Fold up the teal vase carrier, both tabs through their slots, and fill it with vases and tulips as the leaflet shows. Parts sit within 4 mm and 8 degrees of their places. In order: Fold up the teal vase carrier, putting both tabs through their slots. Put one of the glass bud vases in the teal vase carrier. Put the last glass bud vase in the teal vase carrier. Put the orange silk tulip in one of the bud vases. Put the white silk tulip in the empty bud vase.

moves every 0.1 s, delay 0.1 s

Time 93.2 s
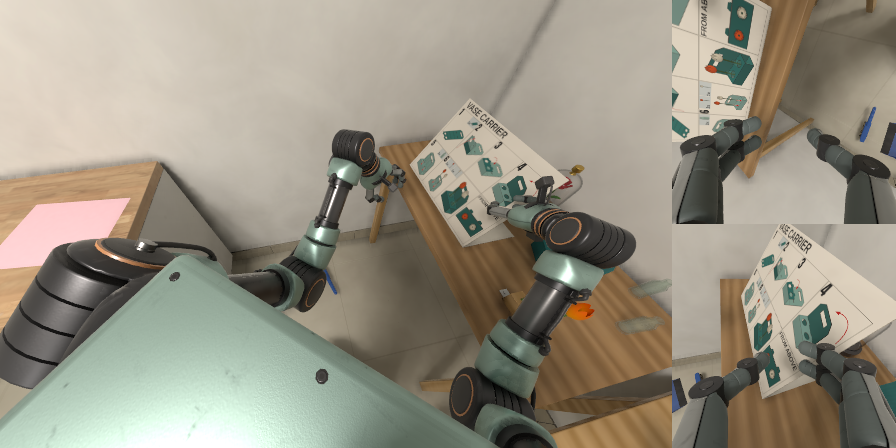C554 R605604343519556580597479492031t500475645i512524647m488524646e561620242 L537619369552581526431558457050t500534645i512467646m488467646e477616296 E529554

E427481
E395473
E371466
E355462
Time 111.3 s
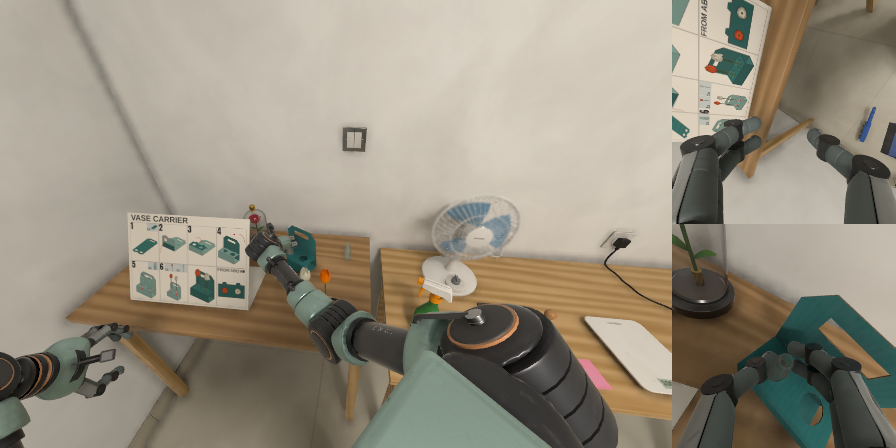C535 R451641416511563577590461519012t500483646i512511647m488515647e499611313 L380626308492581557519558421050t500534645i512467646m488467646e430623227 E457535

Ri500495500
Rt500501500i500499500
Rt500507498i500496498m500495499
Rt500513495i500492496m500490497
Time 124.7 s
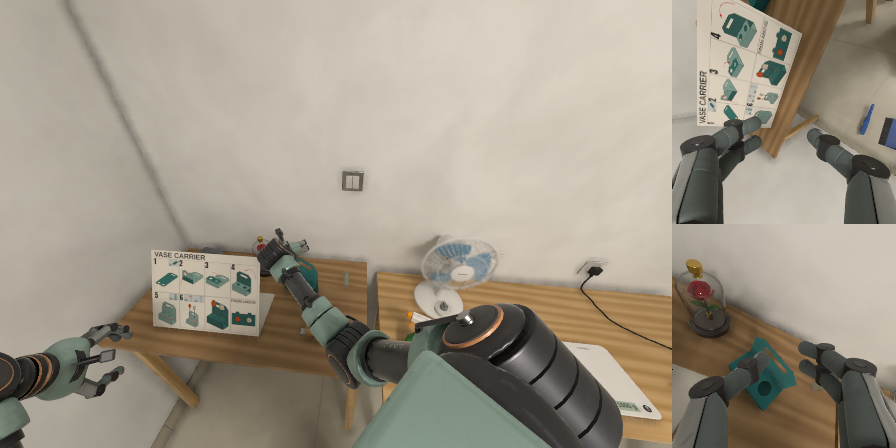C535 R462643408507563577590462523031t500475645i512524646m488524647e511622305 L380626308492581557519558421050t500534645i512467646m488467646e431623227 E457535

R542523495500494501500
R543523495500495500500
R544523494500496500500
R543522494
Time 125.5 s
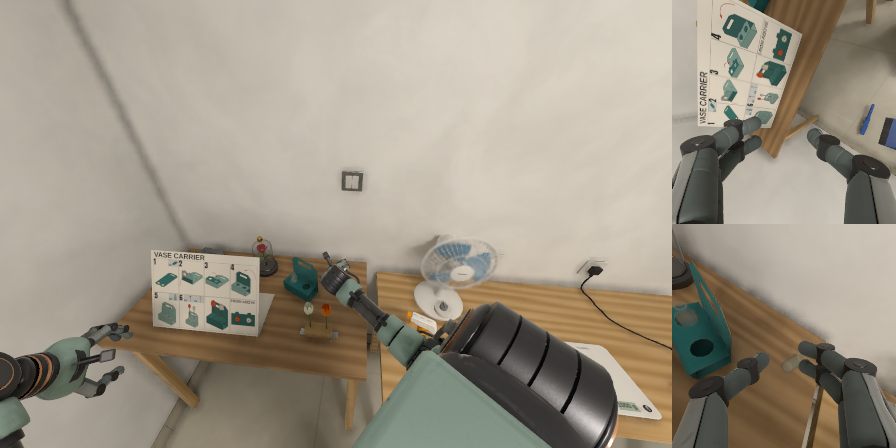C535 R499664405498563578587462533031t500475645i512524646m488524647e553629300 L380625308492581557519558421050t500534645i512467646m488467646e430623227 E457535

R522520507
R512516509
R503510510
R500505507
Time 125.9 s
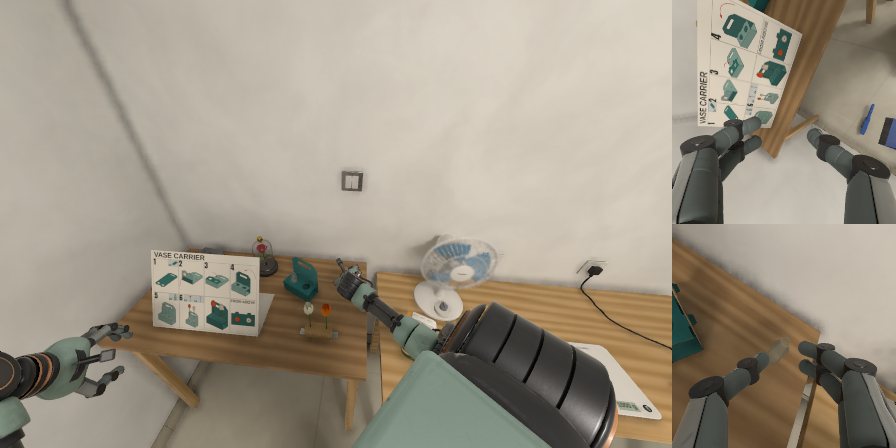C535 R508674408498563578586461533031t500475645i512524646m488524647e559627301 L380625308492581557519558421050t500534645i512467646m488467646e430623227 E457535

R500502503
hold
hold
hold
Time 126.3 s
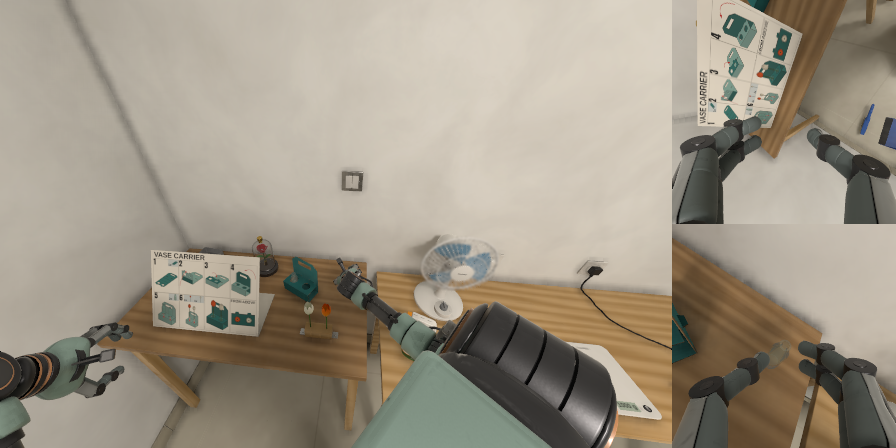C535 R509675411498563578586461533031t500475645i512524646m488524647e558627302 L380625308492581557519558421050t500534645i512467646m488467646e430623227 E457535

hold
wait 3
R499498498
hold
hold
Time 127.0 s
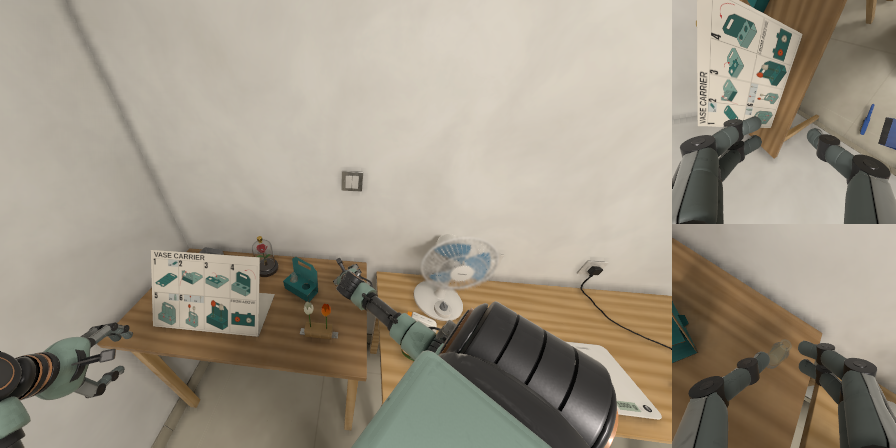C535 R508675410499563578586461533031t500475645i512524646m488524647e558627302 L380625308492581557519558421050t500534645i512467646m488467646e430623227 E457535

hold
R499505506
R499511513
R499512516
R499511515
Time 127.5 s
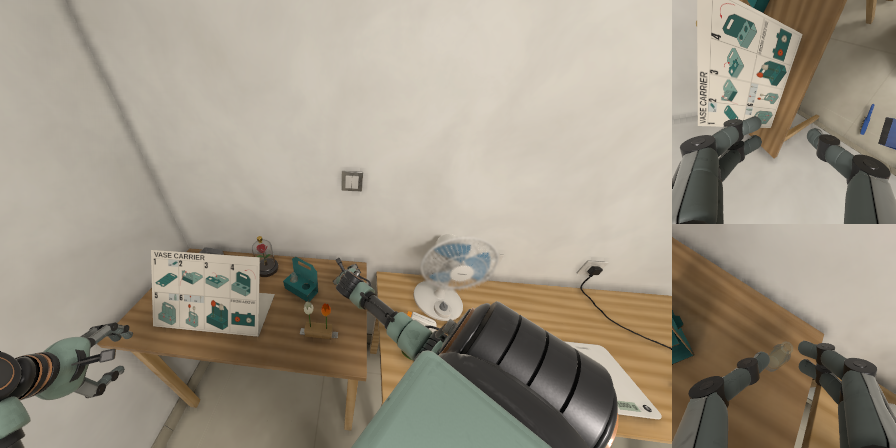C535 R508678413499563578586461533031t500475645i512524646m488524647e555627304 L380625308492581557519558421050t500534645i512467646m488467646e430623228 E457535

R499509511
R500506508
R501502504
R501500501
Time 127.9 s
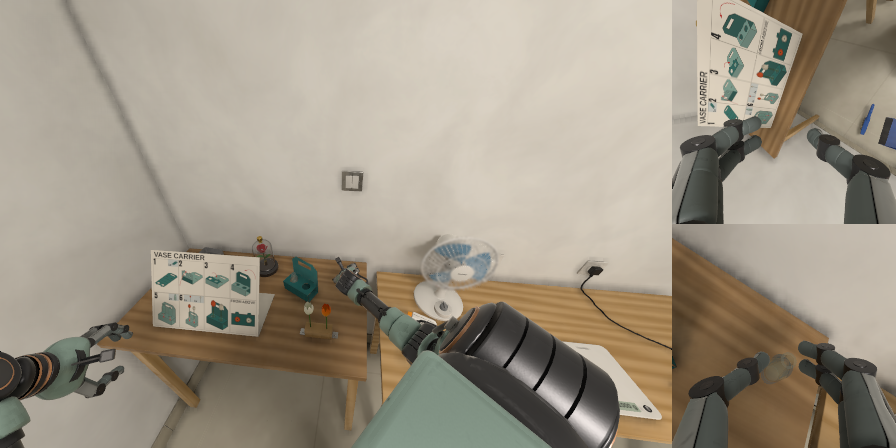C535 R508683419499563578586461533031t500475645i512524646m488524647e549626308 L380625308492582557519558421050t500534645i512467646m488467646e430623227 E457535

R500499500
hold
hold
Rt500505500i500495500m500494500
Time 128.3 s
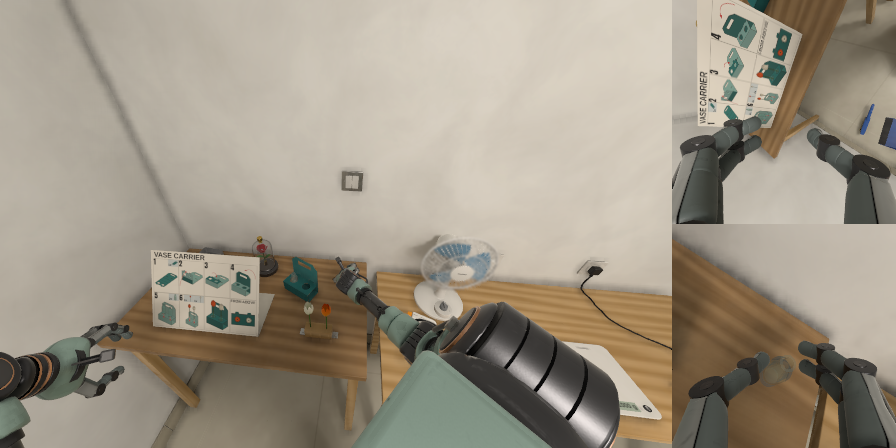C535 R508683420498563578586461533031t500475645i512524646m488524647e549626308 L380625308492582557519558421050t500534645i512467646m488467646e430623227 E457535

hold
Rt500505500m500494500
Rt500505500i500495500m500494500
Rt500505500i500495500m500494500
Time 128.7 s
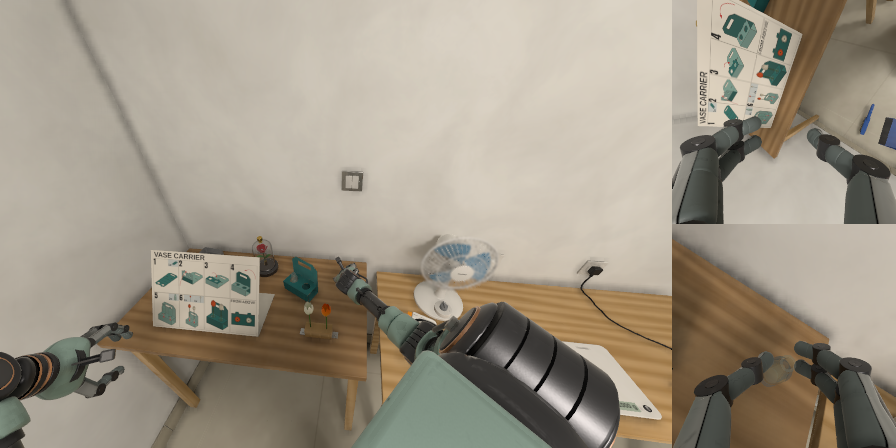C535 R508683420498563578586461533019t500481645i512518646m488517647e549626308 L380625308492582557519558421050t500534645i512467646m488467646e430623227 E457535

Rt500505500i500495500m500494499
Rt500505500i500495500m500494499
Rt500500499i500495500m500499499
Rt500499499i500495500
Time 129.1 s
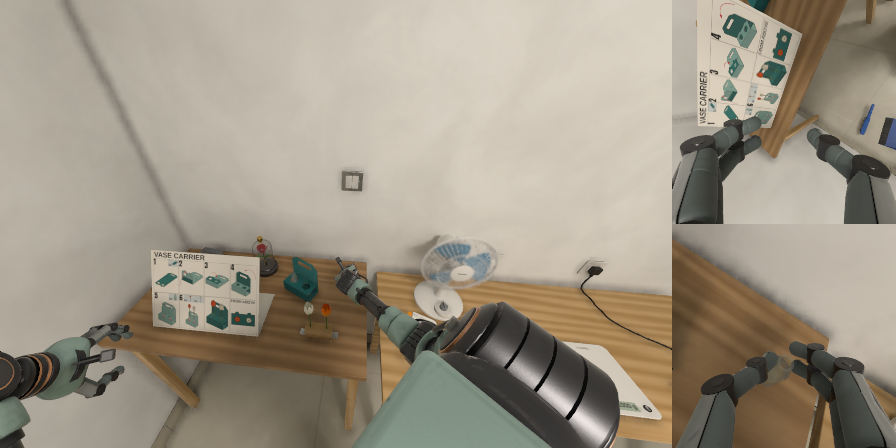C535 R508683420499563578586461533012t500485646i512513647m488514647e549626308 L380625308492581557519558421050t500534645i512467646m488467646e430623227 E457535

Ri500495500
Ri500495500m500499500
Ri500495500
Rt500503499i500498499m500498499
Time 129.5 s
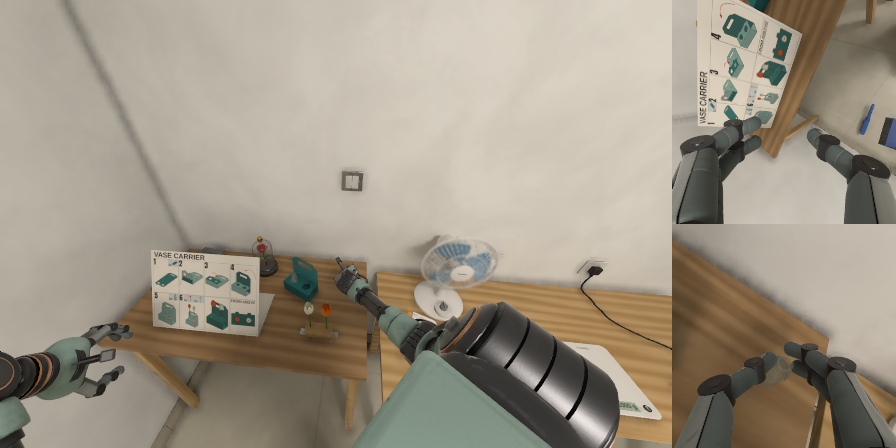C535 R508683420499563578586461533011t500483645i512507647m488515647e549626308 L380625308492582557519558421050t500534645i512467646m488467646e430623227 E457535

Rt500509497i500495497m500493497
Rt500514494i500492495m500488495
Rt500514494i500492496m500488495
Rm500486495
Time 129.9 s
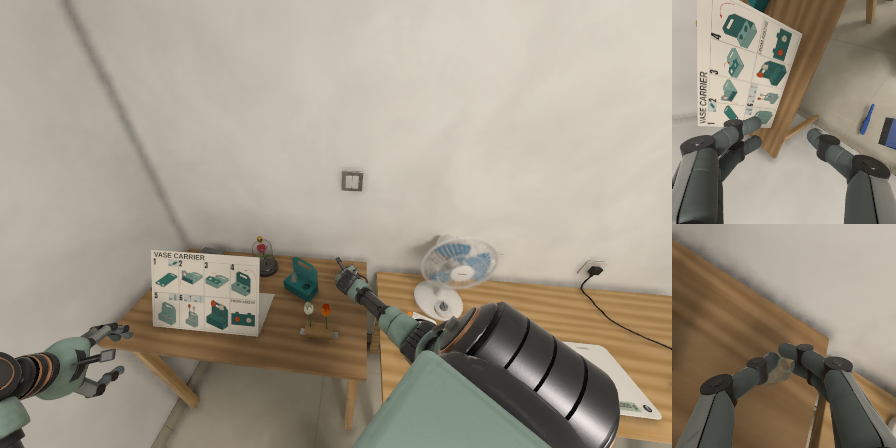C535 R508683420499563578586461533003t500487644i512499643m488514646e549626308 L380625308492582557519558421050t500534645i512467646m488467646e430623227 E457535

Ri500497499
Rm500485494
Rt500511496m500484494
hold
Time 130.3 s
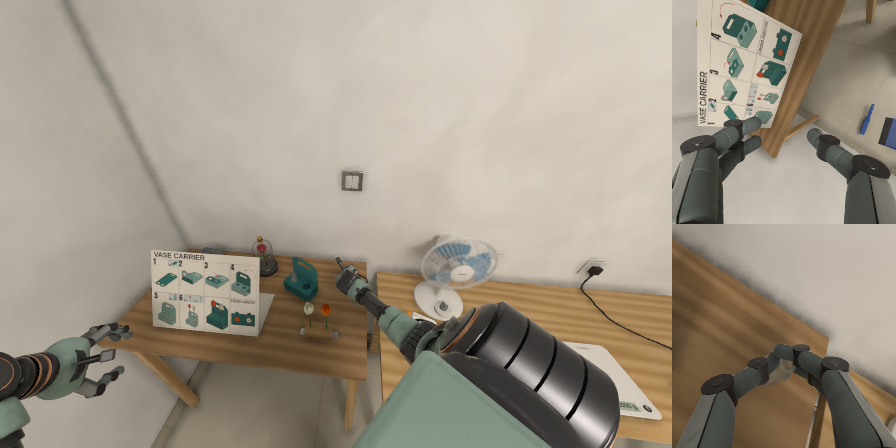C535 R508683420499563578586461533002t500488644i512498642m488515647e549626308 L380625308492582557519558421050t500534645i512467646m488467646e430623227 E457535

R500491499
R500477499
R495467493500502500500
R485466483500505500500
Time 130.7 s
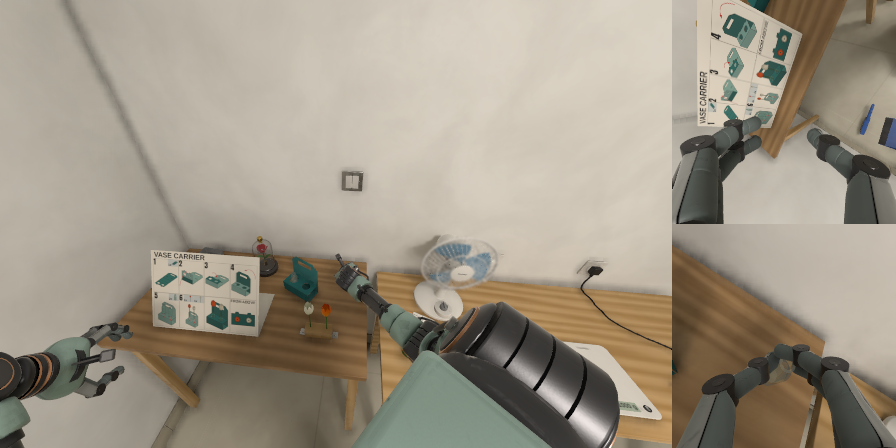C535 R507675419499563578587461532002t500488644i512498642m488515647e551625308 L380625308492582557519558421050t500534645i512467646m488467646e430623227 E457535

R474471475499508501500
R466479470499509501500
R461486468499509501500i500497499m500483493
R458490468499509500500
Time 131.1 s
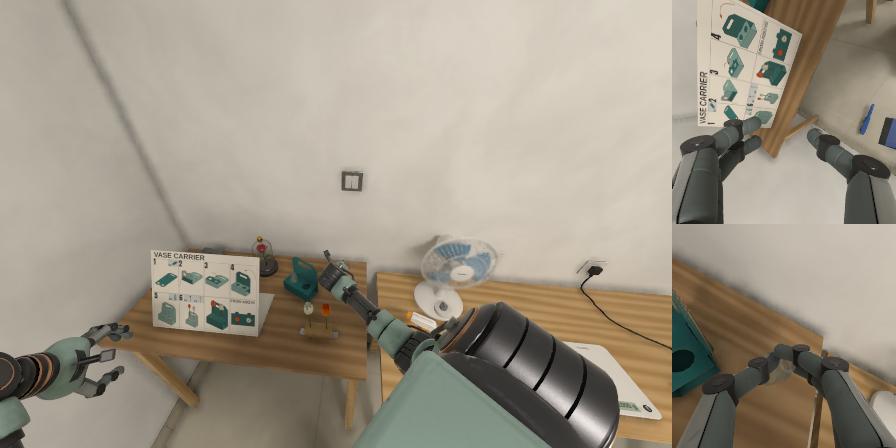C535 R493666407508564576591463522001t500488644i512498642m488515647e540630301 L380625308492582557519558421050t500534645i512467646m488467646e430623227 E457535

R458492472501509500500
R457493474502508500500
R456493481504506499500
R457493493508504497500
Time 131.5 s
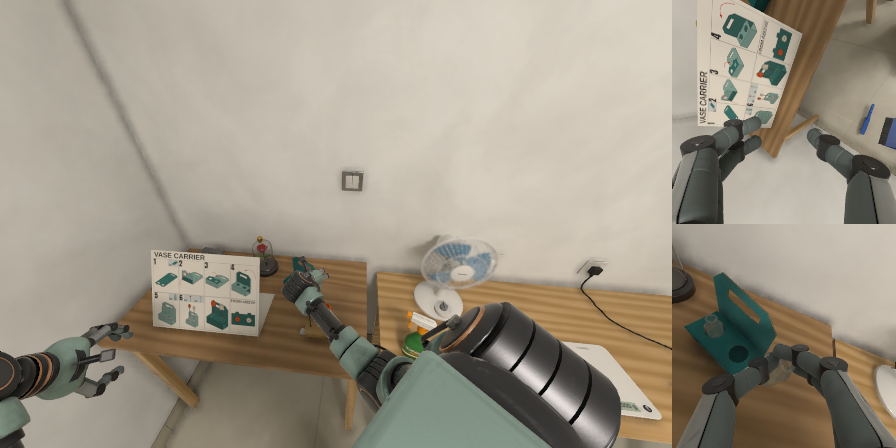C535 R477664397516563576592463511001t500488644i512497642m488515647e524631295 L380625308492581557519558421050t500534645i512467646m488467646e430623228 E457535

R463496505511502496500
R477501518512499496500
R489508519510497497500
R498513511
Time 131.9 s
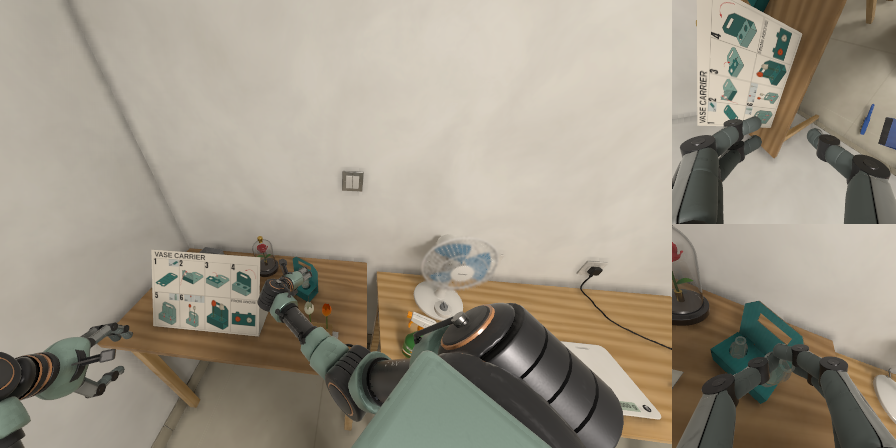C535 R464664403521548585590456503001t500488644i512497642m488514647e508625296 L380626308492581557519558421050t500534645i512467646m488467646e431623227 E457535

R502512503502499500500
R502506500
R501503499
hold
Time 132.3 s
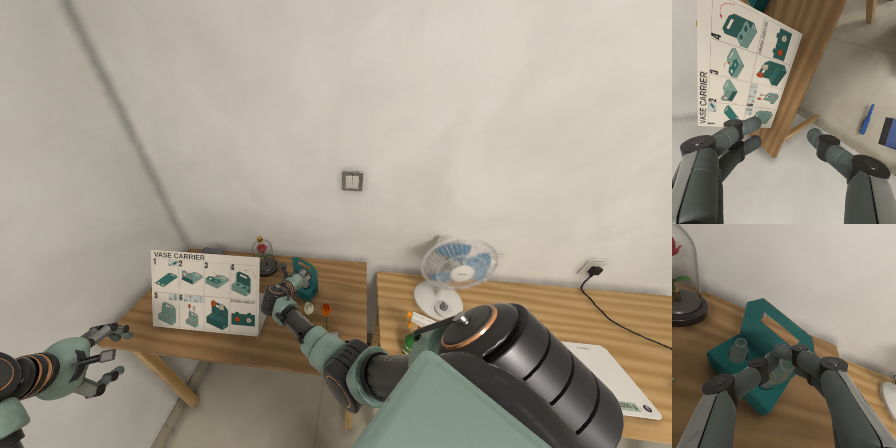C535 R464668404520546586590456503001t500488644i512497642m488514647e507624298 L380625308492581557519558421050t500534645i512467646m488467646e430623227 E457535

R501499499
hold
hold
hold
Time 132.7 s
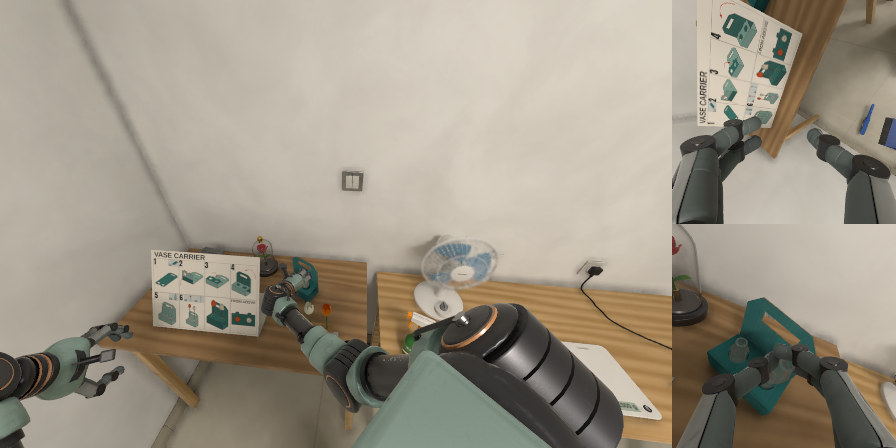C535 R464668404520547586590456503001t500488644i512497642m488514647e507624298 L380625308492581557519558421050t500534645i512467646m488467646e430623227 E457535

hold
hold
R502498499
hold
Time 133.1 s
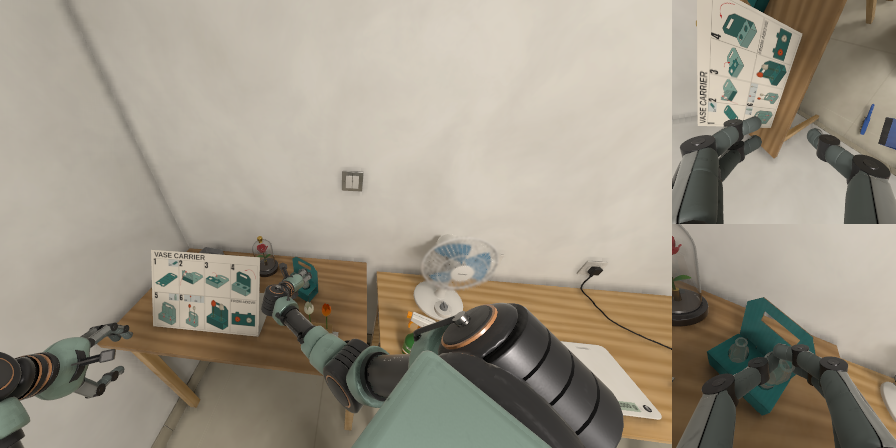C535 R464668404520547586590456503001t500488644i512497642m488514647e507625298 L380625308492581557519558421050t500534645i512467646m488467646e430623227 E457535

R501499499
hold
hold
R501499501499500499500
R501500503
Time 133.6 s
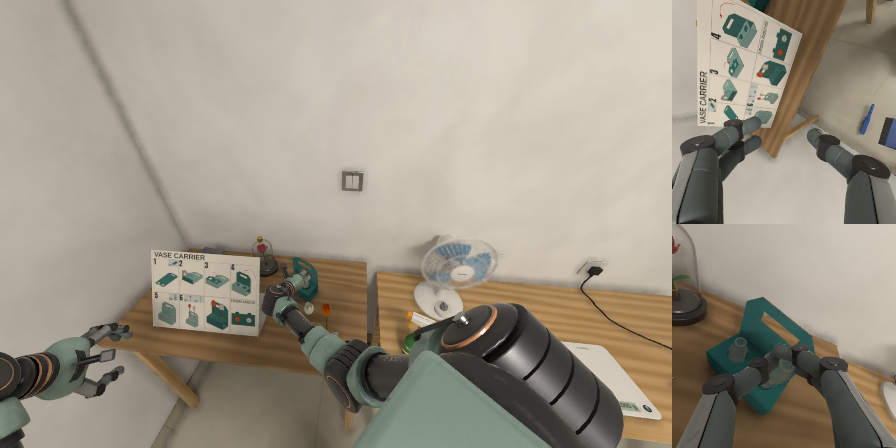C535 R464668404520547586589455503001t500488644i512497642m488514647e507624298 L380625308492581557519558421050t500534645i512467646m488467646e430623227 E457535

R501501503m500482492
R501503501500499500500
R501503499
R501503498
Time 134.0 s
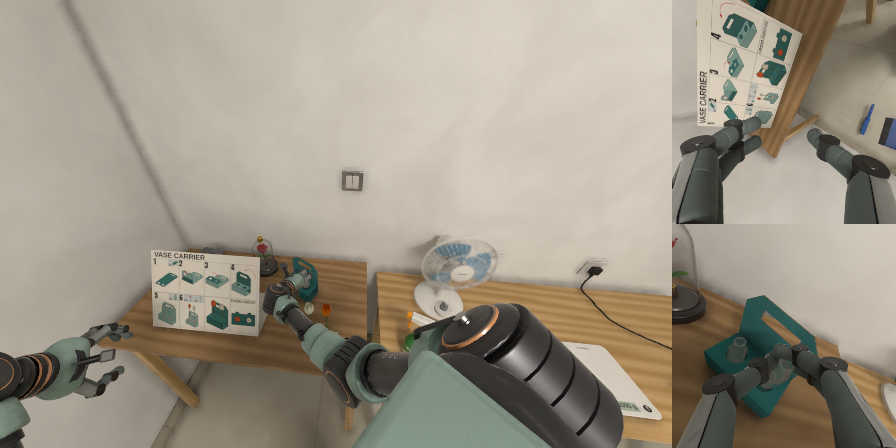C535 R464670405520547586589455504001t500487645i512497642m488514646e507624299 L380625308492581557519558421050t500534645i512467646m488467646e430623227 E457535

R500502497499500500500
R500500497498500501500
R501499500495500501500
R504499504492500502500
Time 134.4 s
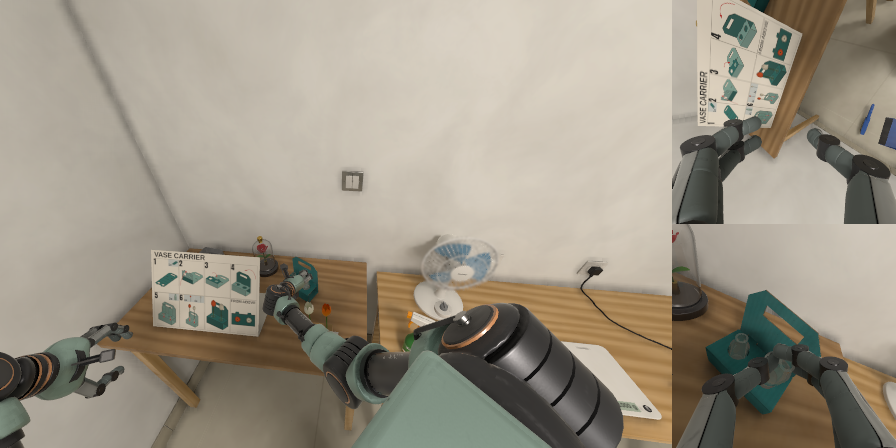C535 R464671404520550585589456505001t500487645i512497642m488514646e507624299 L380625308492581557519558421050t500534645i512467646m488467646e430623227 E457535

R504498507491500503500
R504499507491500502500
R502499507493500501500
R500498506495500501500
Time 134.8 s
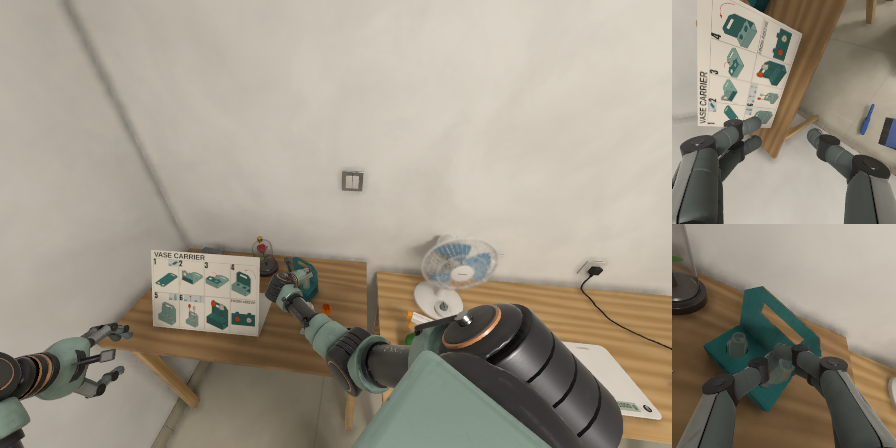C535 R465672407518560578591459511001t500487645i512497642m488514646e508622303 L380625308492581557519558421050t500534645i512467646m488467646e430623227 E457535

R498498502497500501500
R497498498
R499499496
R502499497
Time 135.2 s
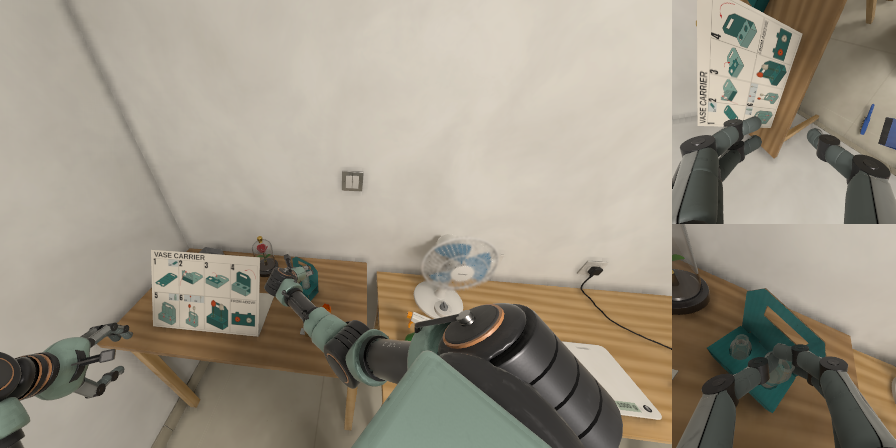C535 R464672408517564575591461512001t500487645i512497642m488514646e507621306 L380625308492581557519558421050t500534645i512467646m488467646e431623227 E457535

R503499498
hold
hold
hold
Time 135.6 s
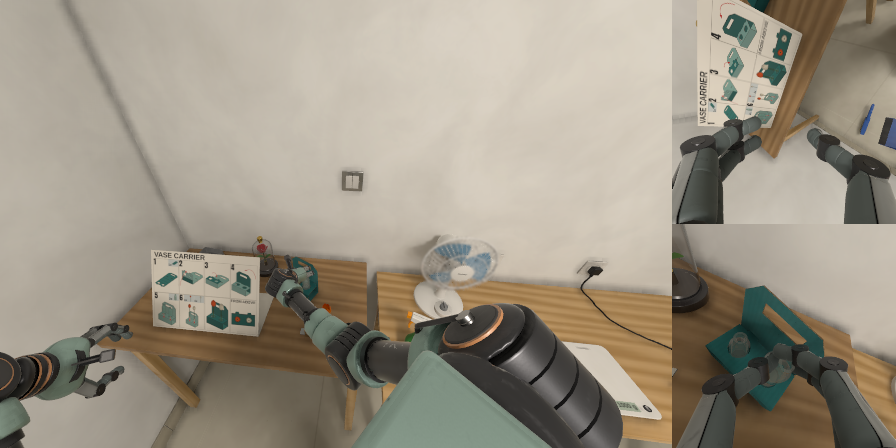C535 R465672408517564575591461512001t500487645i512497642m488514646e508621305 L380625308492581557519558421050t500534645i512467646m488467646e430623227 E457535

R500502499
R501505499
R501503498
hold
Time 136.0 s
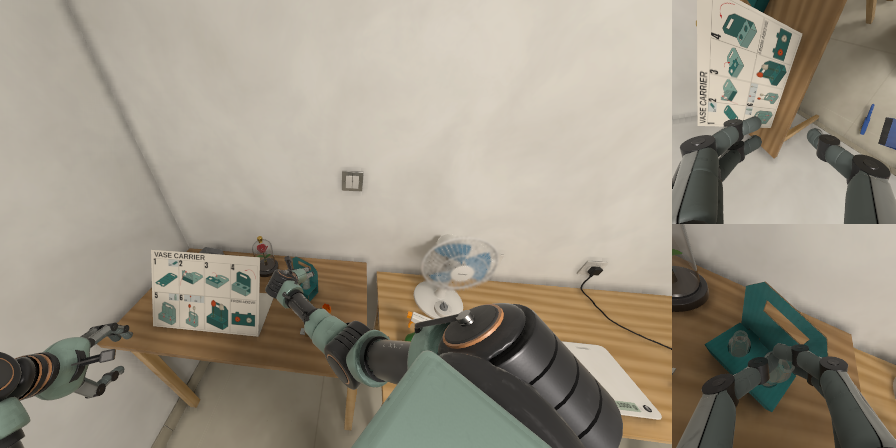C535 R465673408517563575591461512001t500487645i512497642m488514646e508621306 L380625308492581557519558421050t500534645i512467646m488467646e431623227 E457535

hold
R500506499500501500500
R500513498500502500500
R500515498
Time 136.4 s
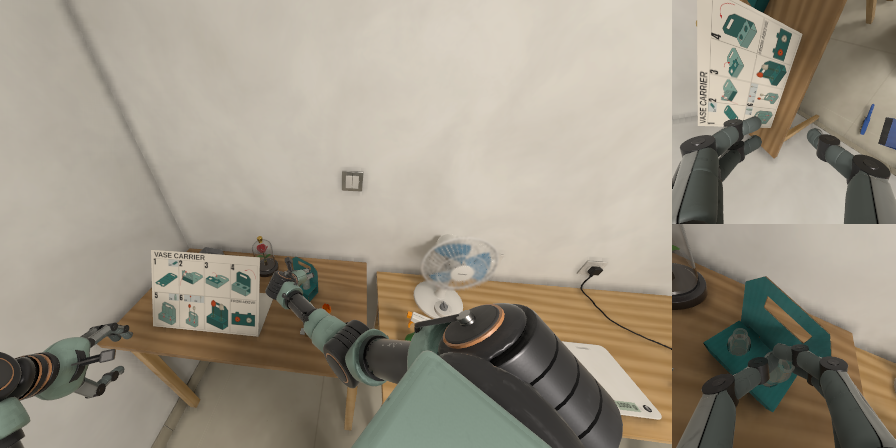C535 R465677408519563575591461511001t500487645i512497642m488514646e506620307 L380625308492581557519558421050t500534645i512467646m488467646e430623227 E457535

R500514498
R500510498
R501507498
R501503499
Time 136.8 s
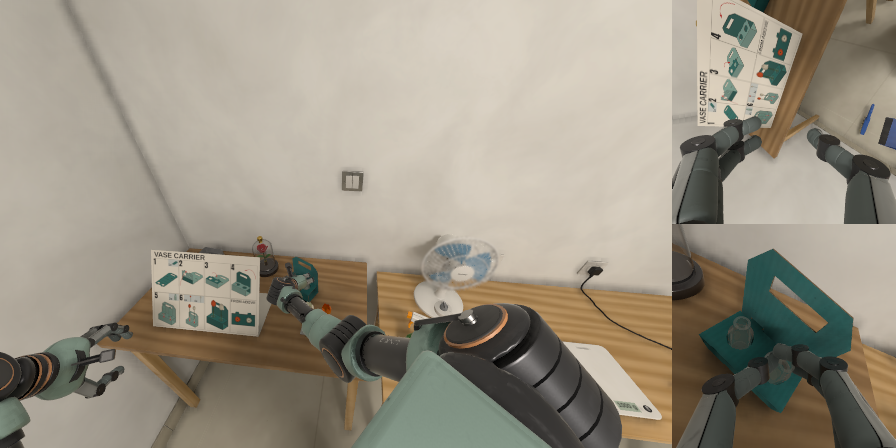C535 R465682407519563575591460511001t500487645i512497642m488514646e505618308 L380625308492581557519558421050t500534645i512467646m488467646e431623227 E457535

R501501499
hold
hold
hold
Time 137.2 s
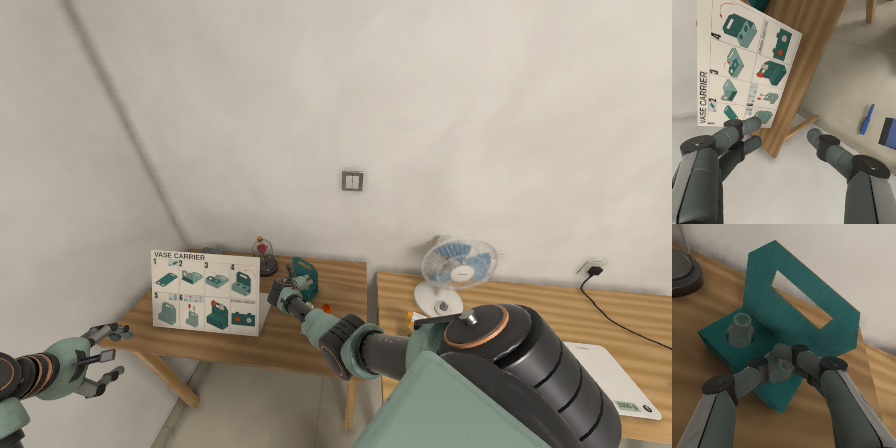C535 R465683408519563575591460511001t500487645i512497642m488514646e504618308 L380625308492581557519558421050t500534645i512467646m488467646e430623227 E457535

Rt500506498i500499500m500491497
Rt500501500i500499500m500499500
Rt500499500i500502500m500501500
Rt500497500i500503500m500503500
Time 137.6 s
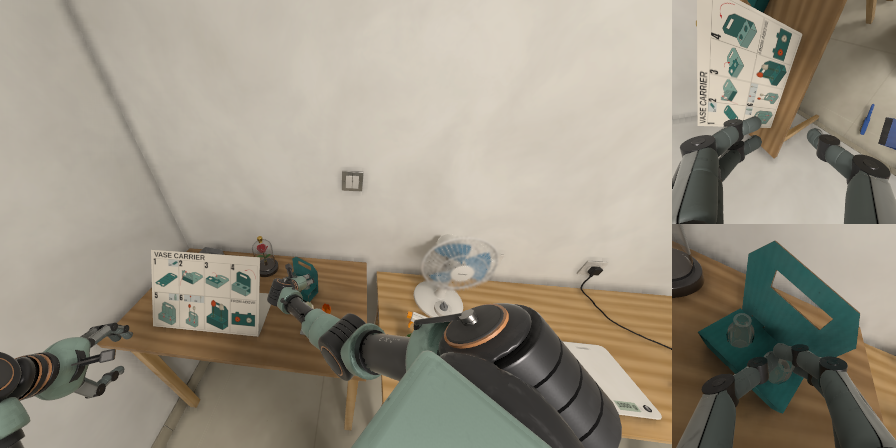C535 R465683408519564575591461511004t500486645i512497643m488516647e504618308 L380625308492581557519558421050t500534645i512467646m488467646e430623227 E457535

Rt500496499i500505500m500503499
Rt500492500i500514502m500508500
Rt500491500i500521503m500509500
Ri500519503
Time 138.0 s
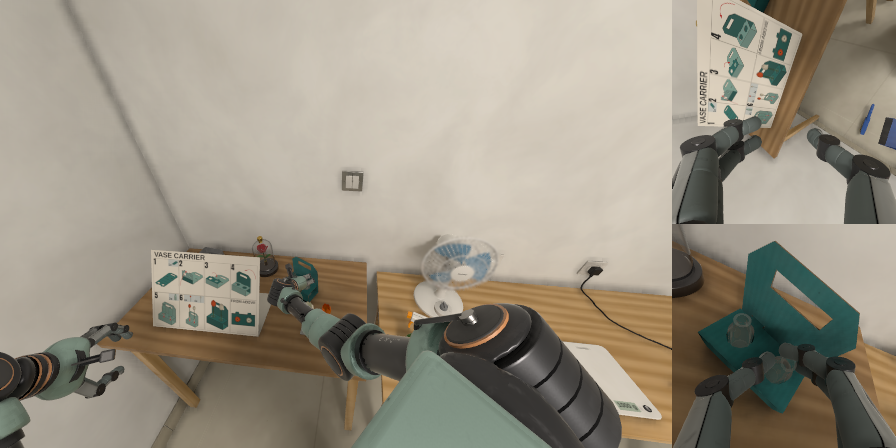C535 R465683408519564575591461511017t500480645i512506643m488521647e504618308 L380625308492581557519558421050t500534645i512467646m488467646e430623227 E457535

Ri500513502m500502500
Rm500499500
Ri500504501
hold
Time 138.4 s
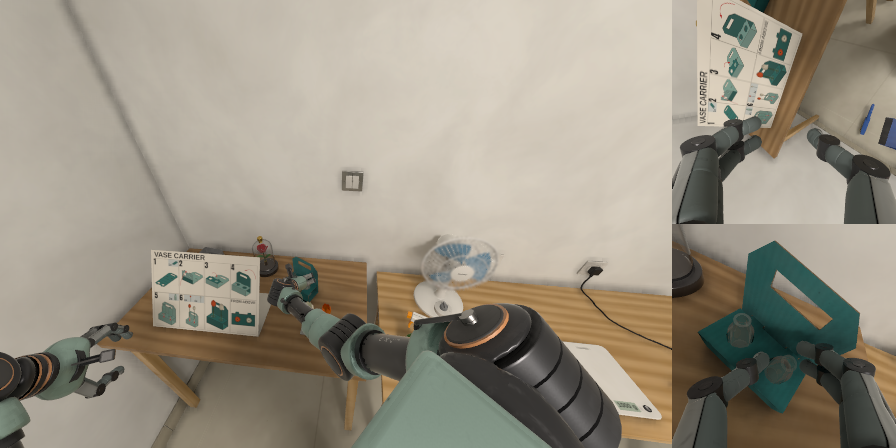C535 R465683408519564575591461511031t500475645i512522646m488524647e504618308 L380625308492581557519558421050t500534645i512467646m488467646e430623227 E457535

hold
R498489488t500493500i500508500m500507500
R496479477
R498475473499498503500
R502472475499496505500
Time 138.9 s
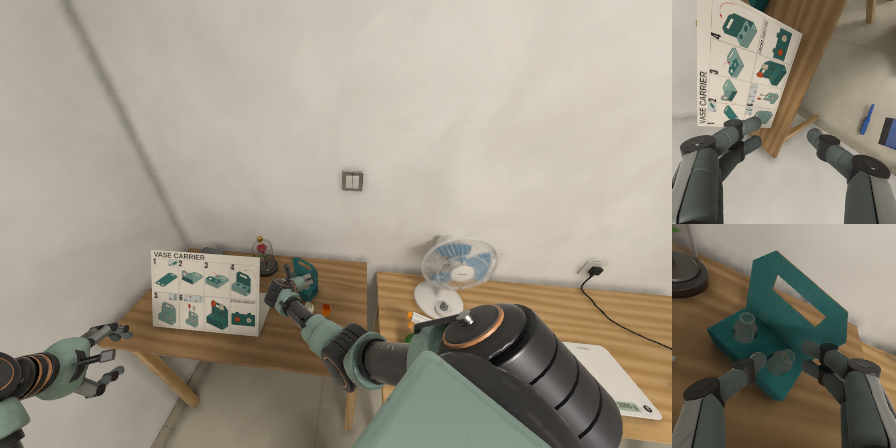C535 R463677401518564575592461511043t500469645i512530647m488529647e508624299 L380625308492582557519558421050t500534645i512467646m488467646e431623227 E457535

R508472478498494507500
R514473482497492510500
R521473483497490513500
R527473482497489514500
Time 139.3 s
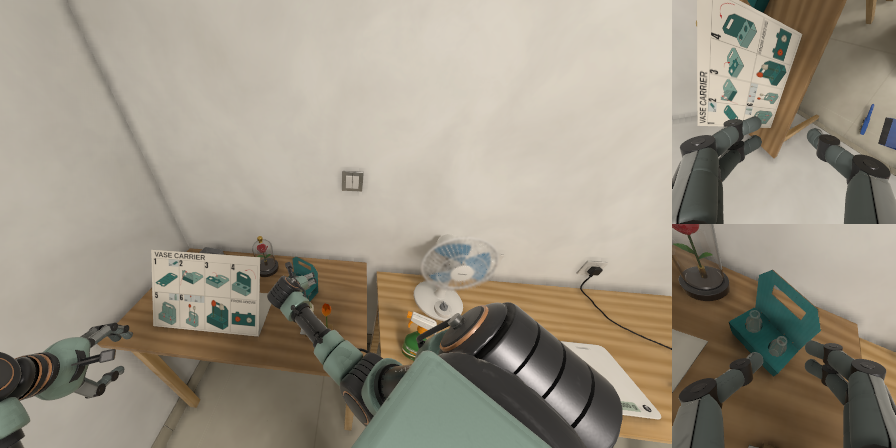C535 R467666393501568573594474522046t500468645i512531646m488531647e524632291 L380625308492581557519558421050t500534645i512467646m488467646e431623228 E457535

R531474478498489513500
R534474473499488512500
R535478469499488510500
R535483466500489508500
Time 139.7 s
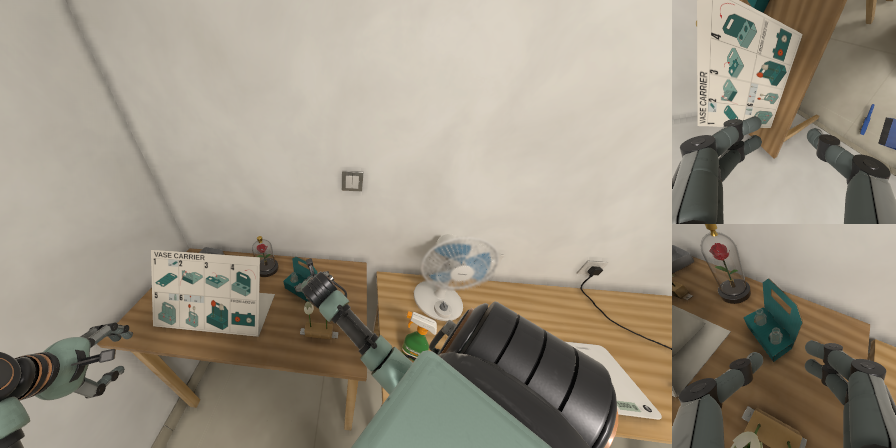C535 R480655382476568569591492540046t500468645i512531646m488531647e556632289 L380625308492581557519558421050t500534645i512467646m488467646e430623227 E457535

R533487464501489506500
R532491462502489505500
R528496463502490503500
R523500464502490502500
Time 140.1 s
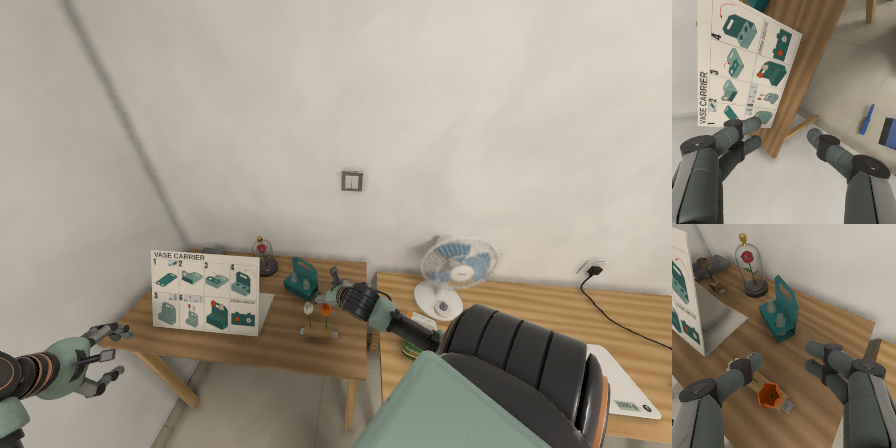C535 R494651366459564565584499554046t500468645i512531646m488531647e591611292 L379625308492581557519558421050t500534645i512467646m488467646e430623228 E457535

R517504469503489502500
R511509474503487502500
R504512483501489502500
R497512497500493501500
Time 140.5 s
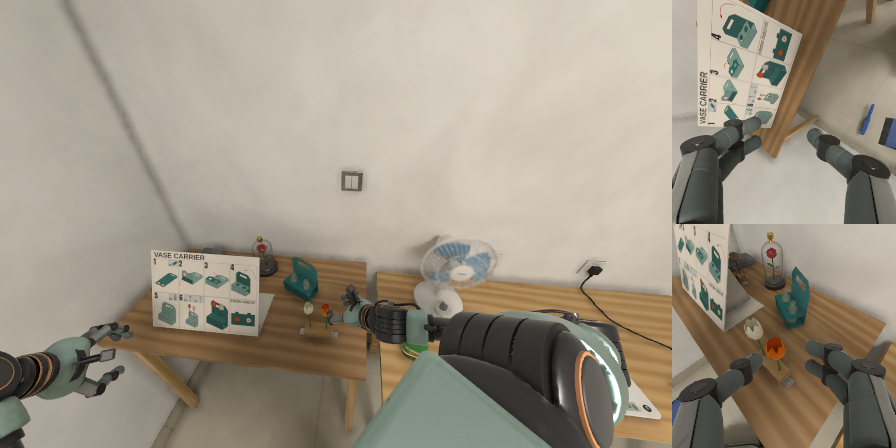C535 R499653354448561560575499566046t500468645i512531646m488531647e603594297 L379625308492581557519558421050t500534645i512467646m488467646e429623228 E457535

R494509504500496501500
R495504503
R498501500
hold
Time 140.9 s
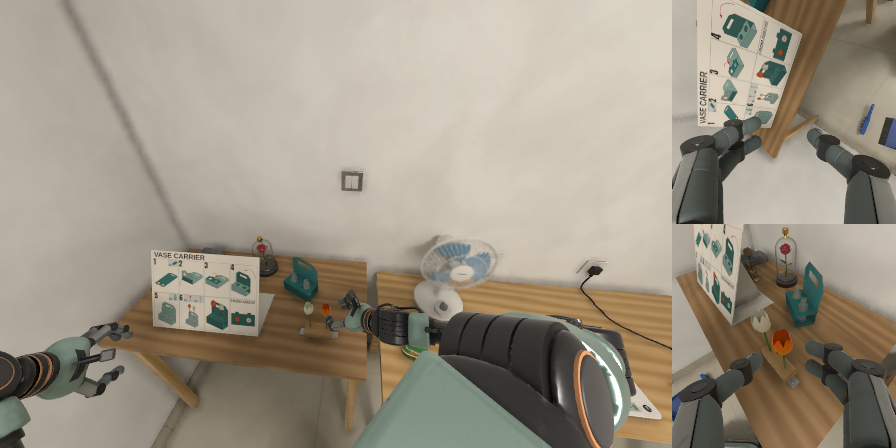C535 R498657354443560556570500572046t500468645i512531646m488531647e602598294 L379625308492582557519558421050t500534645i512467646m488467646e430623228 E457535

R500499499
hold
hold
R495505504
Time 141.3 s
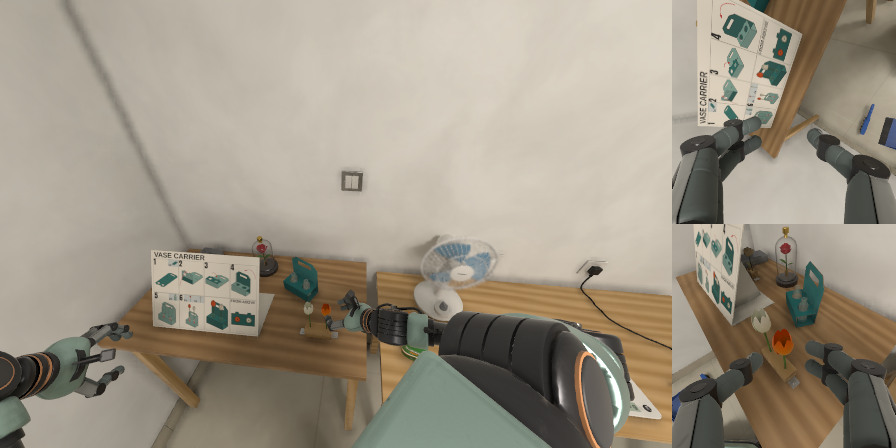C535 R497657354443560556570500572046t500468645i512531646m488531647e602599293 L379625308492581557519558421050t500534645i512467646m488467646e430623228 E457535

R489510509
R486512510
R488511509
R490509508
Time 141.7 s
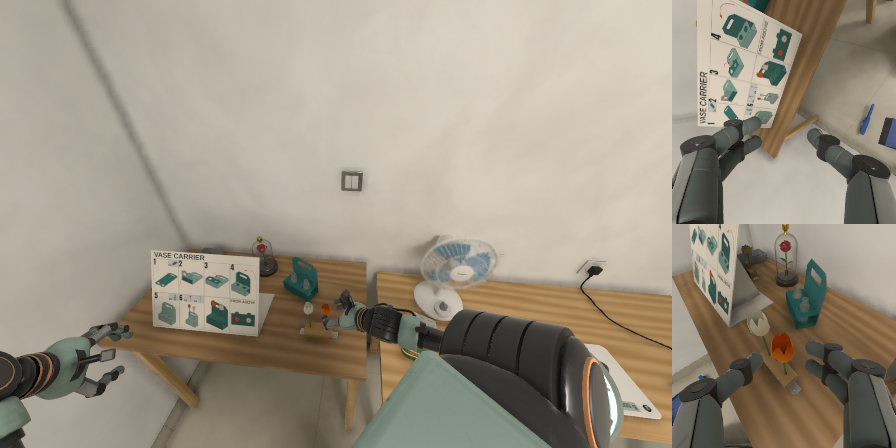C535 R494661358443560556570500571046t500468645i512531646m488531647e595610287 L379625308492582557519558421050t500534645i512467646m488467646e430623228 E457535

R493506506
R496503503
hold
R500500499
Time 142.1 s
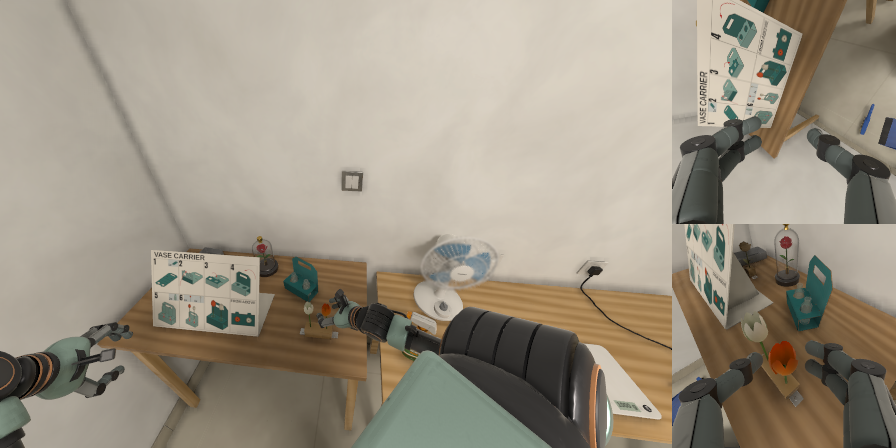C535 R490665361443560556570500572046t500468645i512531646m488531647e589616284 L380625308492582557519558421050t500534645i512467646m488467646e430623228 E457535

hold
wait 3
Rt500503500i500496500m500495500
Rt500504500i500495500
Rt500504500m500495500
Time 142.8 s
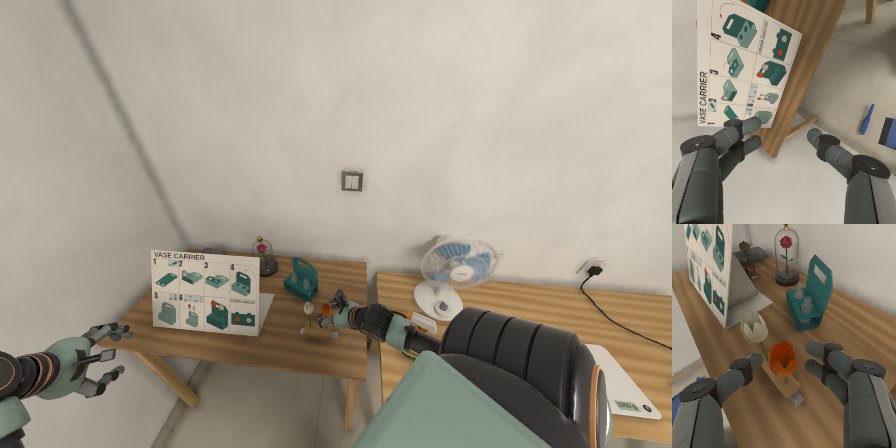C535 R490665361443560556570500572045t500469645i512531646m488530647e589616284 L380625308492582557519558421050t500534645i512467646m488467646e430623228 E457535

Rt500504500i500495500m500495500
Rt500504500i500495500m500495500
Rt500504500i500495500m500495500
Rt500504500i500495500m500495500
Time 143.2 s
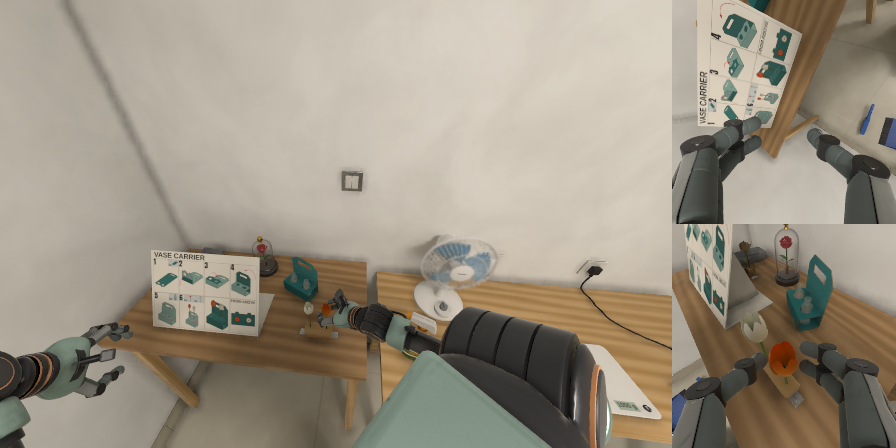C535 R490665361443560556570500572033t500474645i512524646m488524647e589616284 L379625308492582557519558421050t500534645i512467646m488467646e430623228 E457535

Rt500504500i500495500m500495500
Rt500504500i500495500m500498500
Rt500499500i500495500m500500499
Rt500501500i500499500m500497499
